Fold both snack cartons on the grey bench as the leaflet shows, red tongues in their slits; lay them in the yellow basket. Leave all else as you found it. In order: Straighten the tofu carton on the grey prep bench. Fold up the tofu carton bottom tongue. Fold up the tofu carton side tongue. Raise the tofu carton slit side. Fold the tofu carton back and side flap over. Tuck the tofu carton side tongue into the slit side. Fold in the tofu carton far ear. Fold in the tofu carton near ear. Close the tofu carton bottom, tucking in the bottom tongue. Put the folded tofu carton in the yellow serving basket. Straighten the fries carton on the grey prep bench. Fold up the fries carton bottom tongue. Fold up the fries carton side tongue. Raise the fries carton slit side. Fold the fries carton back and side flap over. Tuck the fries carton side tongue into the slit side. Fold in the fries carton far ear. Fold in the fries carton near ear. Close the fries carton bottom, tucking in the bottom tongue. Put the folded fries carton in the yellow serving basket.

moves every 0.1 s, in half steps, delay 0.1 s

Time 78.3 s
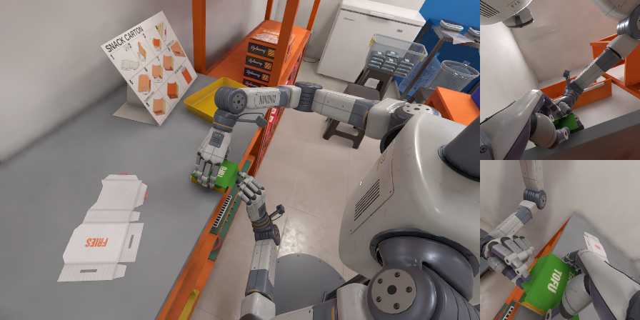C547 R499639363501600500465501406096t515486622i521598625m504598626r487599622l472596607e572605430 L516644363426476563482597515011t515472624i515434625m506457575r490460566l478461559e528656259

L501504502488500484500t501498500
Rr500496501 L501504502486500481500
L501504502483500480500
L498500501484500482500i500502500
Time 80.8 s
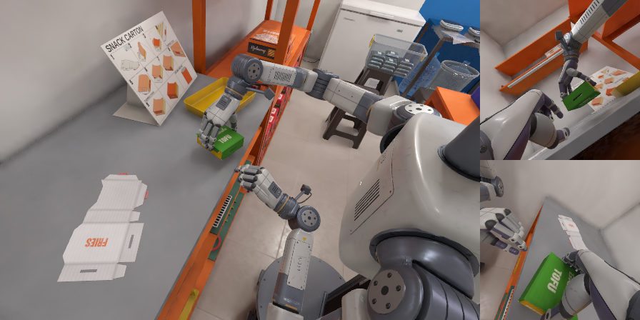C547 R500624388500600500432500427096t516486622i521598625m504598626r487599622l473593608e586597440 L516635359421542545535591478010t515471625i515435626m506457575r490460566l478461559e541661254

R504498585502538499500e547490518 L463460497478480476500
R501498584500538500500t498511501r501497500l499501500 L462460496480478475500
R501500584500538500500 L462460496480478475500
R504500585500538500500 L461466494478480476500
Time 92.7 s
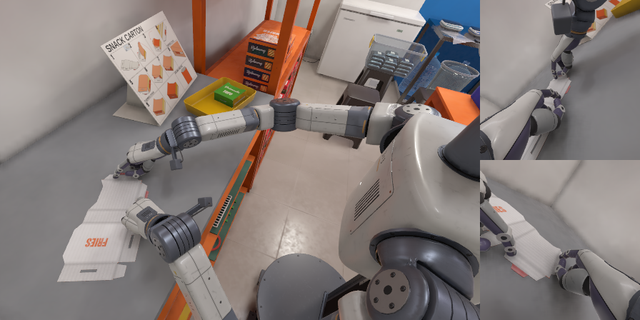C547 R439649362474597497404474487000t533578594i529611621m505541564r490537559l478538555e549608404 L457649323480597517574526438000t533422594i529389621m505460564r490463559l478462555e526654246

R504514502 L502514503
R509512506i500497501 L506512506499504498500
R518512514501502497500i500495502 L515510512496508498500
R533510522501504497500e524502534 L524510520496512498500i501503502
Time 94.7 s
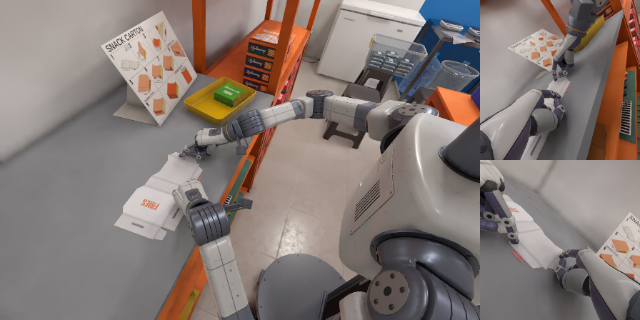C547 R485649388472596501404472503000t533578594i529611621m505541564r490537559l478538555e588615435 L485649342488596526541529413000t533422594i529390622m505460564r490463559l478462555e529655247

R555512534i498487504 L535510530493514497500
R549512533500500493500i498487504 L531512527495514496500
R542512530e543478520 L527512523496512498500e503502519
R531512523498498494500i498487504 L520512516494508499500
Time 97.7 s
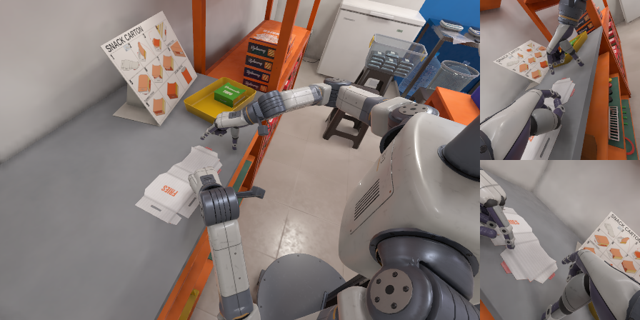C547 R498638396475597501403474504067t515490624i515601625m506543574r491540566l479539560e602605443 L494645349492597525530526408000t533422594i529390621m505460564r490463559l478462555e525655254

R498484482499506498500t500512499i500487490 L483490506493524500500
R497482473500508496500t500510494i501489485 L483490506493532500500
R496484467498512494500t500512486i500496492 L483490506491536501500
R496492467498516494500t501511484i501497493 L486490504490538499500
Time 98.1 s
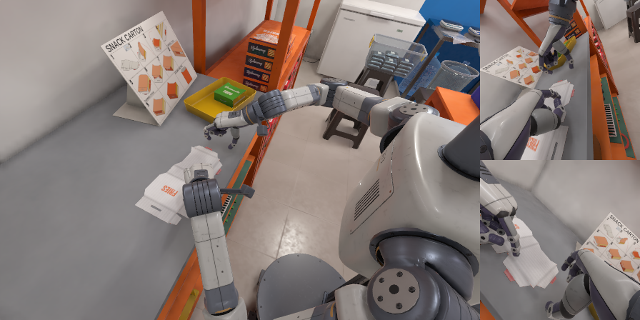C547 R498635392476597502403476508040t515507621i515579612m506543574r491540566l479539560e598605442 L491643351496598521512521403000t533422594i529390621m505460564r490463559l478462555e518650256

R496498467497518492500t500507495i500498498 L489490505490538499500
R497504469499518491500t500498502i501498497e451502481 L489492505490538499500
R497506469499518491500t500501498i500501500 L487496506490538499500
R496504472499518491500t499504497i500497500m500500499r499500499l500500499 L485500507490536499500
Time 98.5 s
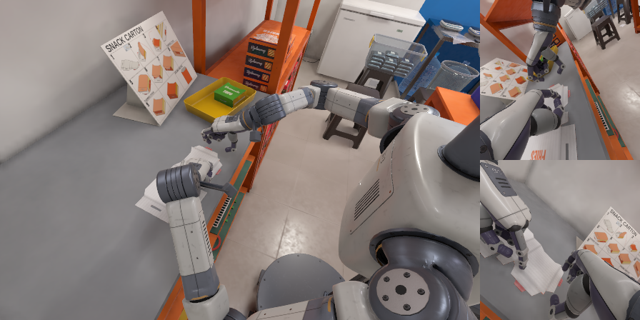C547 R497635386482598503404482521032t516513613i516578608m506543574r491540566l479539560e589607439 L488641351501599514485514402000t533422594i529390621m505460564r490463559l478462555e509643259

R498504471496520490500t500501495i500500499m500501500r499500500l500501500 L484508508491530501500
R498506471496520490500t499501501i500497499l500500499 L484512505494522502500
R497510469499518491500t500499498i500501499m500500501l500500501 L489510502497512499500
R496516467499516491500
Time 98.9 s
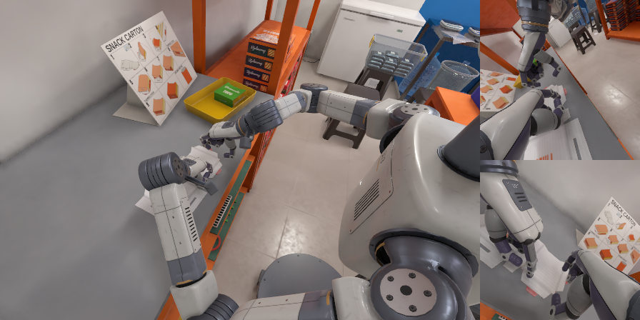C547 R497636379489599503407489535030t515516609i516576608m506544574r490540566l479539559e579608434 L485643352503600508466509406000t533422594i529390621m505460564r490463559l478462555e504638264

R497524469498512494500
R499530472500508496500
R499526479501506497500l501500500
R498520485
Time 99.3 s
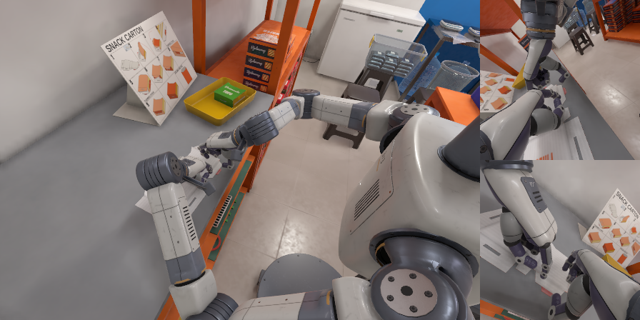C547 R497641373493600503410493542030t516516607i516578607m506544575r490540566l478539560e572611428 L485643352504600508465509407000t533422594i529390621m505460564r490463559l478462555e504637265

R497522492
R501528497
R500528500
R501520502e506504501
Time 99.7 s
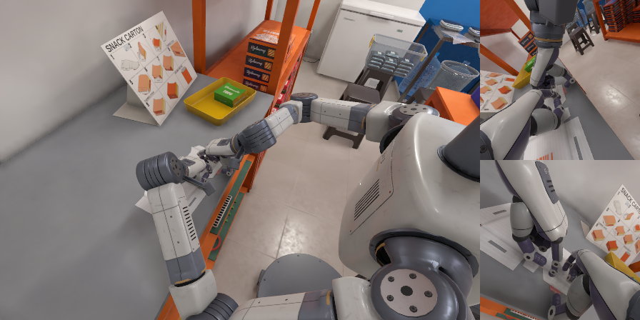C547 R497646372494600503410493543030t516516607i516578607m506544575r490540566l479539560e571614426 L485643352504600508465509407000t533422594i529390621m505460564r490463559l478462555e504637265

R500512500e502498503
L500500500
Rt501500500
hold
hold
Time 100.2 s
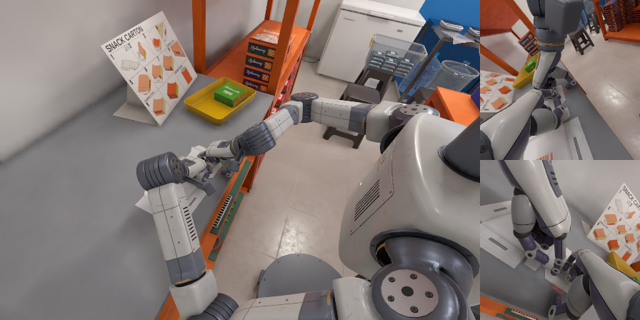C547 R497647372494600503410493543029t515516607i516578607m506544575r490540566l479539560e571614426 L485643352503600508465509407000t533422594i529390621m505460564r490463559l478462555e504637265

hold
hold
Rt502499500 L498502501
L497502502
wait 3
R498506501 L500506500500502500500
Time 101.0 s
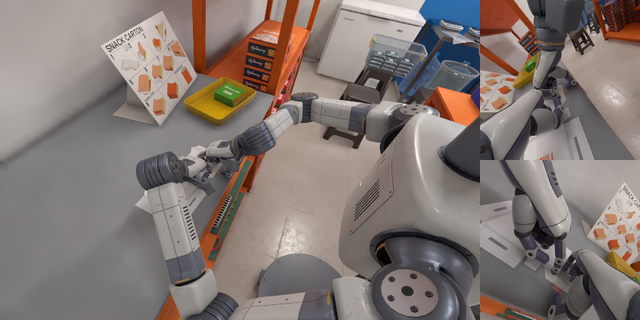C547 R497647372494600503410493543029t516517607i516578607m506544575r490540566l479539560e572614426 L485643353503600508465509407000t533422594i529390621m505460564r490463559l478462555e504637265

L500514500
R497506502 L500522500
Rt502499500 L500524500
R497506502 L498524501
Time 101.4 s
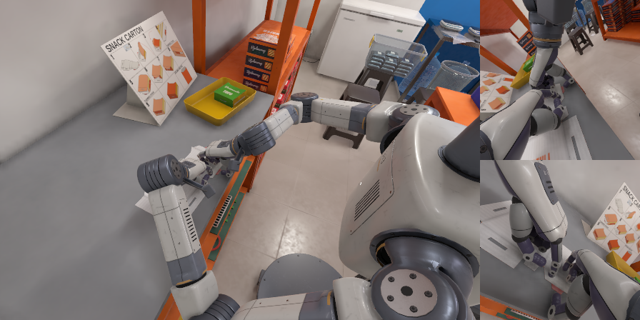C547 R497647372494600503410493543030t516516607i516578607m506544575r490540566l479539560e572614426 L485646352503600508464509407000t533422594i529390621m505460564r490463559l478462555e504638264

R495506503t501499500 L498522501
R492506505 L500522500
R488506507 Li499503501
R488504507 L499518503
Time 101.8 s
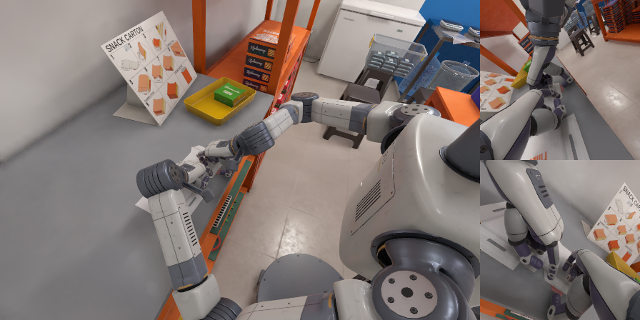C547 R496647372494600503410493543030t517516607i516578607m506544575r490540566l479539560e571614426 L485647352504599511465512407000t533422594i529387620m505460564r490463559l478462555e505639263

R493502507
R496498505t500499500 Li500503502
R496494505
R495492503t499500500 Li499504502
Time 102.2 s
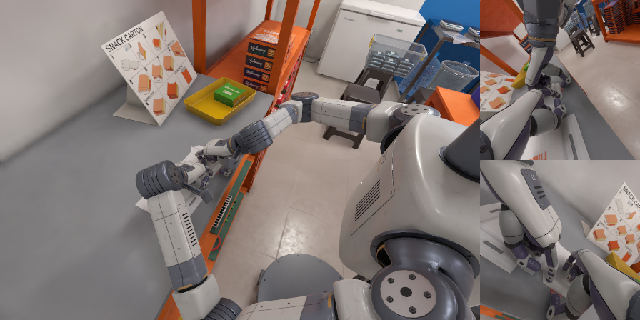C547 R495647373494600504410493543031t517515607i516578607m506544575r490540566l479539560e571613426 L485647352505599511465512407000t533422594i529387620m505460564r490463559l478462555e506640263

R498492501t499501500 Li499507503
R503496498 Li499508503
R510502496
R508510497 Li498509504
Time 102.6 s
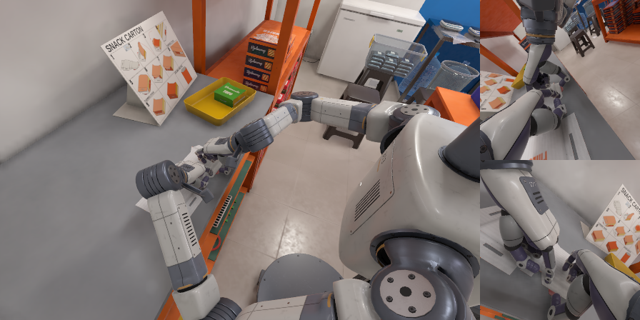C547 R495645373493600504410493543030t516515607i516578607m506544575r490540566l479539560e571613426 L485647353505599511465512407000t533422594i530387620m505460564r490463559l478462555e506640263

R503514501
R495512503 Li498509504
R490506506
R489500505
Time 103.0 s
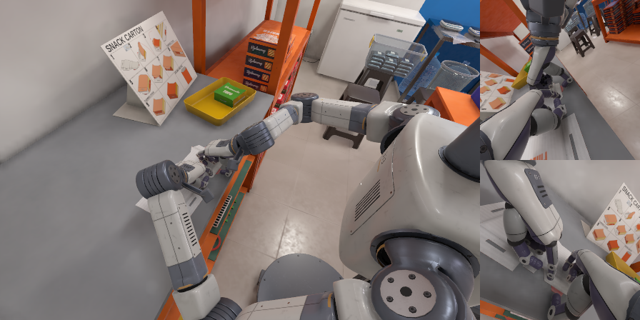C547 R496647373494600504410493543030t516516607i516578607m506544575r490540566l479539560e572614426 L485647353505599512465512407000t533422594i529388621m505460564r490463559l478462555e506640263

R490498504 Li499508503
R493496504
R492496505t500501499
R490496506t500502499
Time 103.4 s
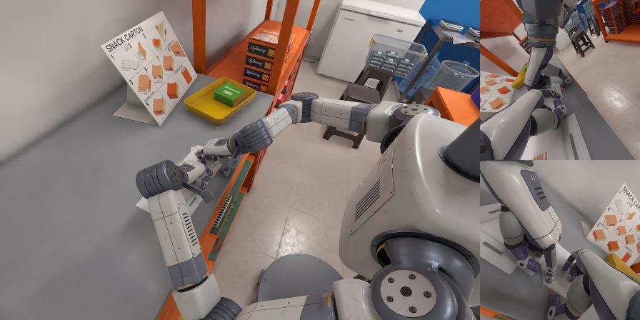C547 R495647373494600504410493543031t516515608i516578607m506544575r490540566l479539560e571614426 L485647353505599512465512407000t533422594i529388621m505460564r490463559l478462555e506640263

R487498506 Li499509503
R487502506
R487506506 Li500510503
R487510506t501502499 Li501510503
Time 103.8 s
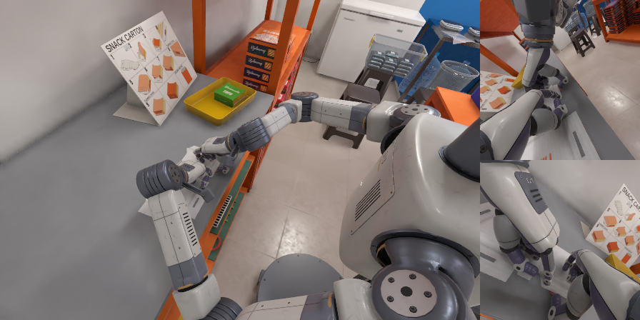C547 R493646374494600504410493543030t515515607i516578607m506544575r490540566l479539560e571613426 L485647353505599512465512407000t533422594i527388621m505460564r490463559l478462555e506640264

R489512505 Li502511503
Li502512503
R494502502
R498486501t501500500 Li502512504
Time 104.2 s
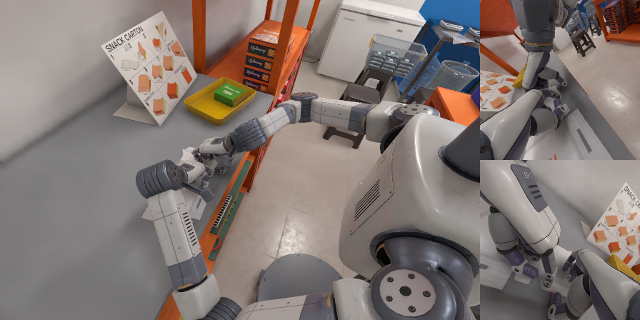C547 R492647375494600503410493543028t516517606i516578607m506543575r490540566l479539560e571613426 L485647353505599512465513407000t533422594i527389620m505460564r490463559l478462555e506640264

R498474501t501499500 Li502512504
R500476507500490500500t500499500 Li503513504
R498486515500480500500
R496490524500470500500e532478532
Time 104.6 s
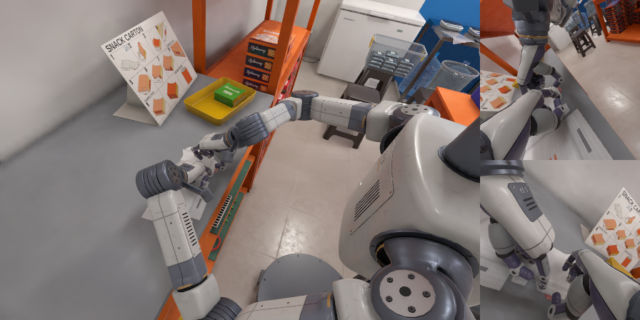C547 R492643375494600503408493539029t516517607i516578607m506543575r490540566l479539560e571612426 L485647353505599512466513407000t533422594i528389621m505460564r490463559l478462555e506640264

R495490527500464500500 L503516498i503514504
R495494522497462499500t500499500 L504506500
R496498517497462499500 L506494501
R499498513500462500500 L504482502e491492515
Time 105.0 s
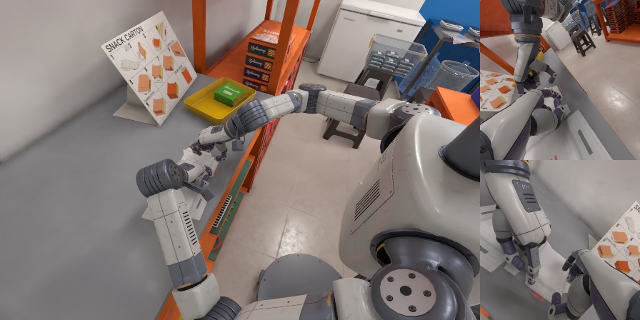C547 R491641380493600501401493514029t516516607i516578607m506543575r490540566l479539560e577608433 L485646353505599511466512407000t533422594i530392622m505460564r490463559l478462555e506639264

R499498510500460500500 L501476502i500509503e491490515
R499500510498460501500 L506476510497494502500i500505502
R497500511498462501500 L514482519498486501500i499491498
R499502510500462500500 L521488527499476503500i498490497
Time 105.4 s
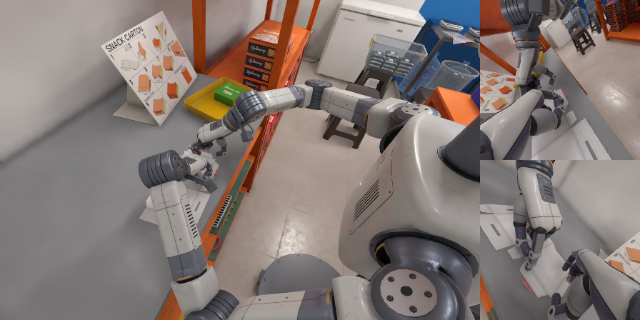C547 R491641382493600499401493486030t516516607i516578607m506543575r490540566l479539560e583606436 L486642355503600508468509406000t533422594i531403625m505460564r490463559l478462555e504638266

R499500510500462500500 L523490528500466500500i498489496
R498500508500462500500 L520494525500462500500
R498500508500460500500 L519500523500462500500i500497499
R499500510500460500500 L518502522500462500500
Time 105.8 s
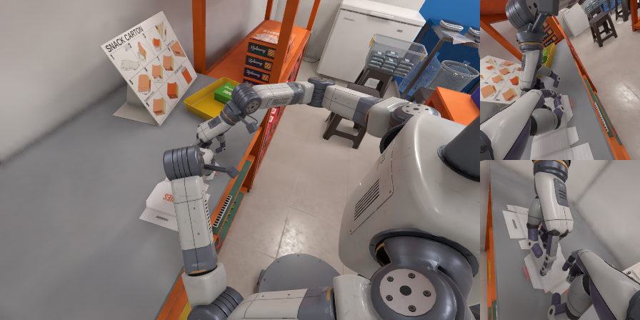C547 R490641384494600498409493459030t516516607i516578607m506543575r490540566l479539560e585604438 L490640360501600508491508401000t533422594i529391621m505460564r490463559l478462555e506640269

R497500511498460501500 L517500523500462500500
R497500511498462501500 L517500523500462500500
R499502510500462500500 L518500522501460502500
R499504510500462500500 L518500522501460502500e506502517
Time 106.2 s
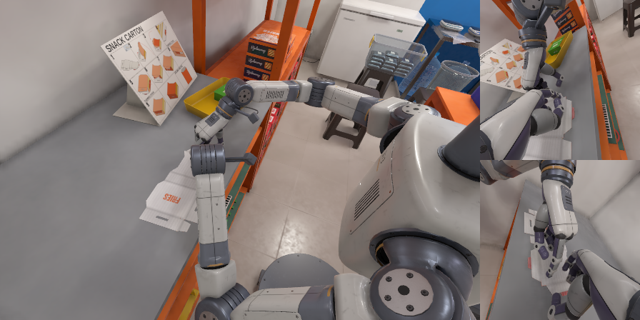C547 R490641386494600495424493436030t516516607i516578607m506543575r490540566l479539560e584604438 L494640365499600508519508402000t533422594i529390621m505460564r490463559l478462555e510643272

R497506514500460500500 L518500522500460500500e496494517
R497512521502460499500 L517500523500462500500e487484517
R496516524502462499500 L518502524500462500500e483478518
R497514521500470500500 L519504526500462500500e483476525
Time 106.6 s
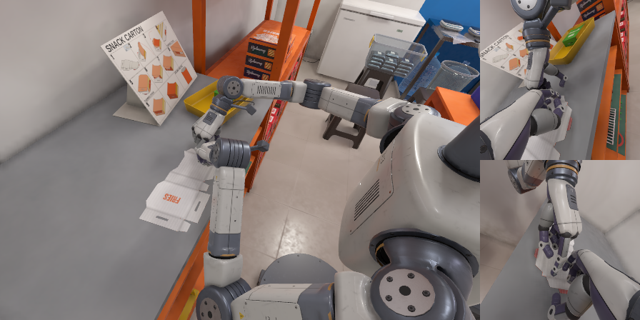C547 R490642389496600494442493419030t516516607i516578607m506543575r490540566l479539560e580605435 L497640369496600508543509410000t533422594i529390621m505460564r490463559l478462555e510642276

R498510515500478500500 L521508527500464500500e490480532
R499506510 L523510528500470500500e492484533
L520512525500478500500e500490531
R500500500500500500500 L511510514500488500500
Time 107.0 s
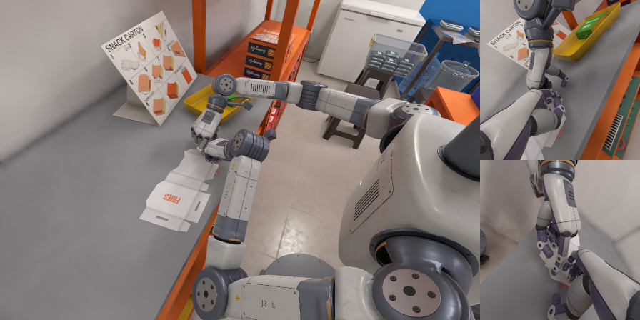C547 R489644392497600494457493410030t516516607i516578607m506544575r490540566l479539560e577605433 L502642375494600507566509425000t533422594i529390621m505460564r490463559l478462555e507638281

hold
L500502500
hold
R500502500
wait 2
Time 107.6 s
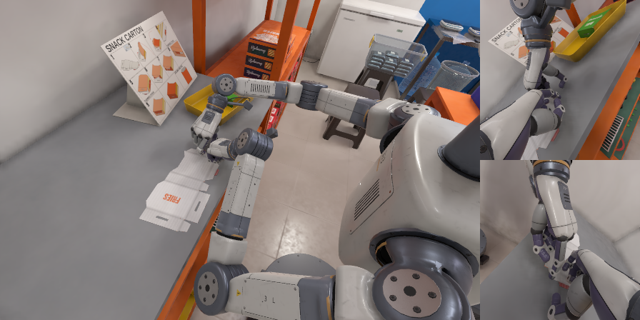C547 R489644392497600494457493410030t516516607i516578607m506544575r490540566l479539560e577605433 L503643376494600507568509427000t533422594i529390621m505460564r490463559l478462555e508638284

hold
L502500499
hold
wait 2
R500486500 L500486500e485482502
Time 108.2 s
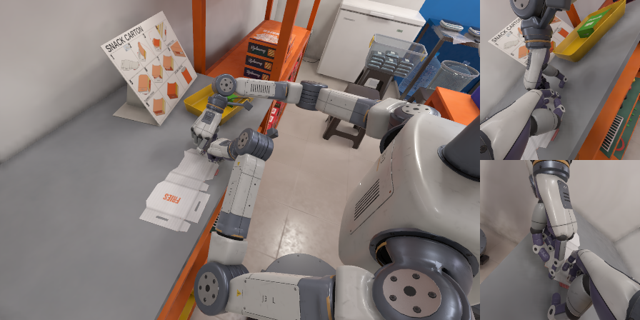C547 R489644392497600494457493410030t516516607i516578607m506543575r490540566l479539560e577605433 L503643376494600507568509427000t533422594i529390621m505460564r490463559l478462555e508638284

R500470500 L500470500e470464505
R500462500 L500462500e463454505
R500466500 L500466500e467456504
R500478500 L500478500e481470503
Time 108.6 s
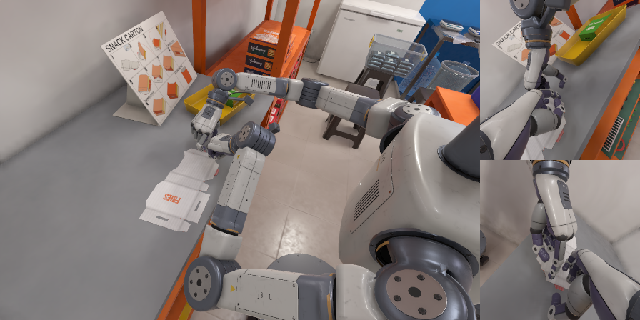C547 R489639392497600494456493410030t516516607i516578607m506543575r490540566l479539560e577603434 L503637376494600507568509427000t533422594i529390621m505460564r490463559l478462555e503632284

hold
L500500500
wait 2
Rt504502501i500503502m500500501
Rt527515504i500519507m499499515r500499505l500500501
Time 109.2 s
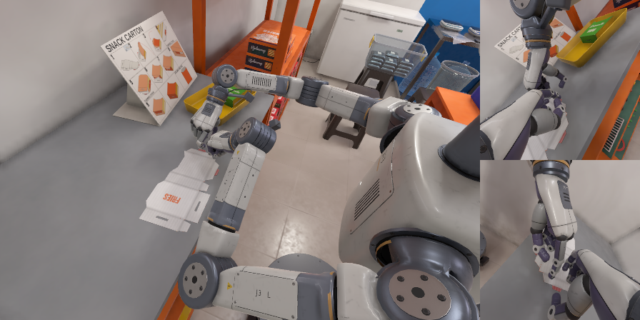C547 R489637392497600494457493410030t516516607i516578607m506543575r490540566l479539560e577602434 L503635376494600507568509427000t533422594i529390621m505460564r490463559l478462555e500629284

Rt546536497i503541505m498529545r499509534l499500514
Rt548555483i506551495m498582543r495552554l492520539
Rt525563469i508540487m499602514r493596531l483563537
Rt496555468i508522488m500577486r494589501l479578512
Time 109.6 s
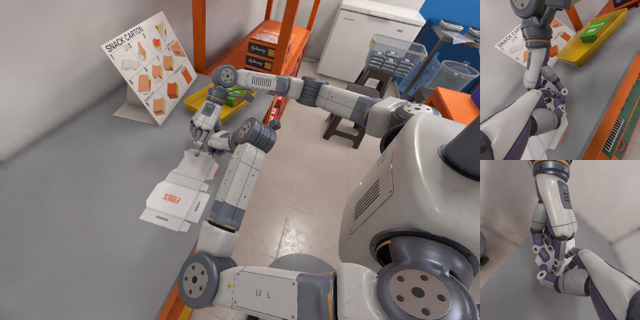C547 R489637392497600494456493410033t562547606i518618614m504572621r489549603l479540578e577602434 L503635376494600507568509427000t533422594i529390621m505460564r490463559l478462555e500629284

Rt484540475i506511490l487560489
Rt489525482i503504496m500506494l497520490
Rt490512494i502494505m500476514r501493505l500504496 Lt503499502
Rt481505502i502481516m501420512r503446517l503478512 Lt505499502
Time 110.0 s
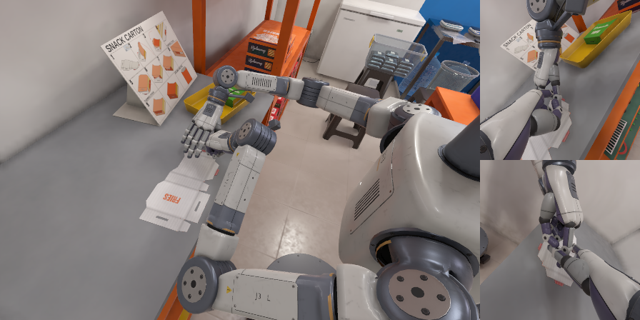C547 R490639395496600494458492409044t572585587i527641599m504646608r483638604l459616592e578603434 L502634375493599509569511429000t529422591i528389621m505460564r490463559l478462555e500629283

Rt472499505i502476518m501397473r507406490l512438505 Li502502501
Rt465496503i502481512m501423445r507414450l518423474 Lt506499503
Rt475497500m500470450r506455442l514446455 Lt505499502
Rt483500497i500492504r501491466l508483458 Lt502500501i504505502
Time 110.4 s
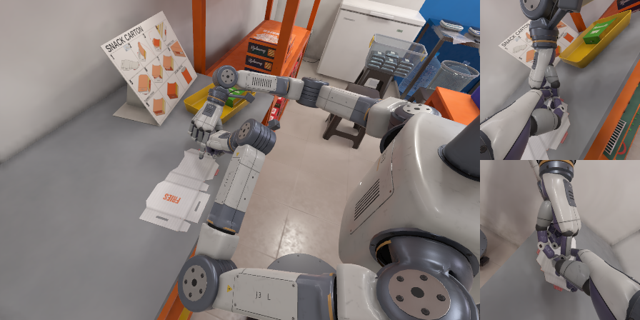C547 R490637392496600493458492409000t544577598i529616618m505540580r491538582l473542585e577603434 L502635376494599509569510429000t534422595i526386620m505460564r490463559l478462555e500629283

Rt489503494m500500493 Lt499500500
Rt493501496m500501494r500501495 Lt497500499i504508503
R493498504500506500500t496501496r500502495 L508502495498508501500
R494498506500512500500t498502494 L508502483502514503500i505509504
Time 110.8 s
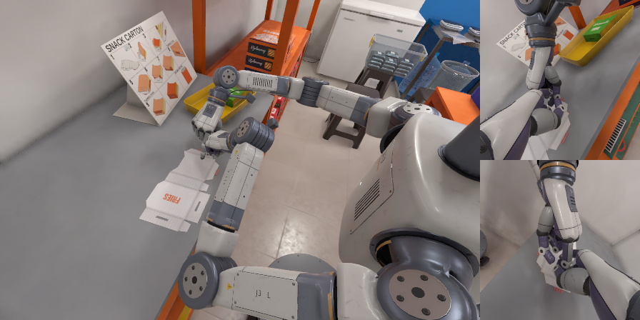C547 R490637391496600494457493410000t536575596i529610621m505540565r490537561l478537555e577602434 L501635376494600507570509429000t533422595i525381617m505460564r490463559l478462555e500629284

R494498506499512498500 L506504480502516503500i505512505
R493498507499508498500 L508502486502512503500i505514506
Rt497502497 Li505517507
Rt497502497 Li505518508
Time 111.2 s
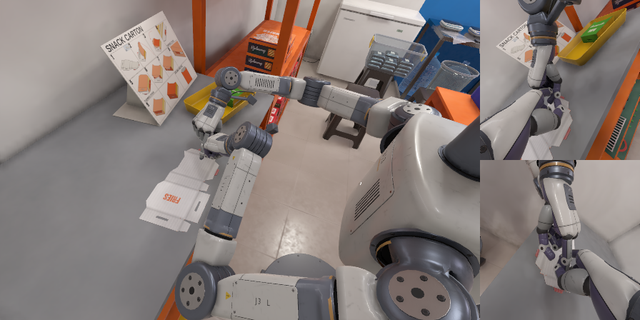C547 R490637391496600494453492412000t537577591i529610621m505540564r490538559l478537555e579603435 L500635373493599508566510426000t533422595i528379616m505460564r490463559l478462555e500629280

Rt497502498 Li505520508
Rt496502500 Li505521508
Li504521508e525532506
Rt495503500 Li504523508e549558519
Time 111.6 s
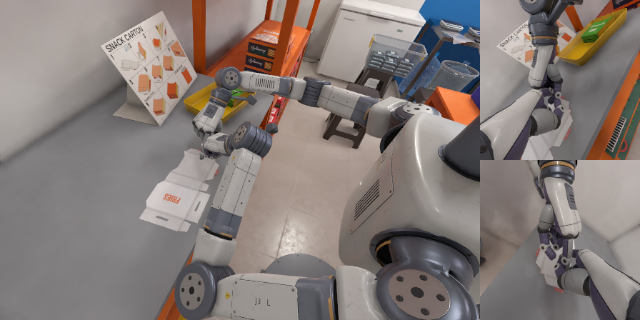C547 R490637391495600494453493412000t538578591i529610621m505540564r490538559l478537555e579603435 L500635373493599508566510426000t533422595i530382617m505460564r490463559l478462555e500629280

Rt495502500 Li503523508e565566525
Rt494502501 Li503524508e570562529
R491496508t494502501 Li503524508e577558532
Li503526508e578552534
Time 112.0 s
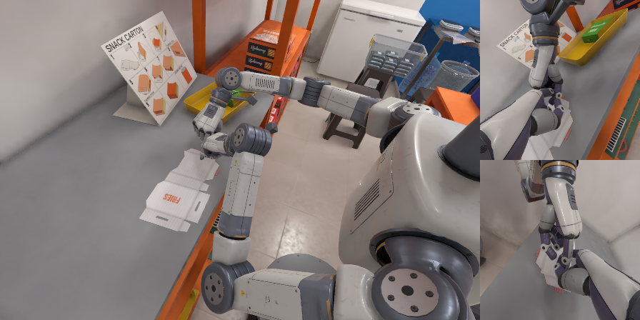C547 R490637391495600494453493412000t538578593i529610621m505540564r490538559l478537555e579603435 L500635373494599508567510426000t533422595i529384619m505460564r490463559l478462555e511640286

Rt493502500 Li502526507e560536524
Li502528507
Rt492503499 Li502528507
Li502528507
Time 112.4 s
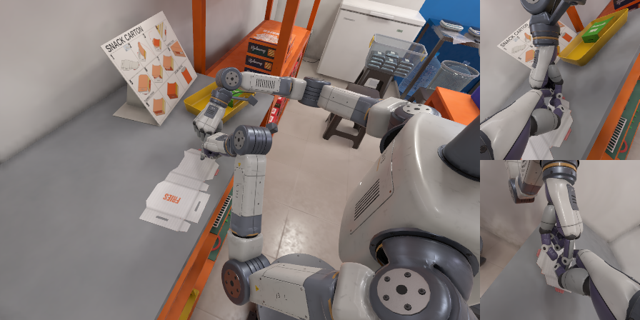C547 R491637391495600494454492412000t538578594i529610621m505540564r490538559l478537555e579603435 L500635373493599508567511426000t533422595i529388620m505460564r490463559l478462555e522647292

Rt492502498
Rt491502498 Li502528507
R489496512497512499500 L512508485501514502500e492508469
R491496513497524502500t491502498 L504512457505528504500e470506419
R492496514495536503500t491502498 L496518434509538506500e453502373
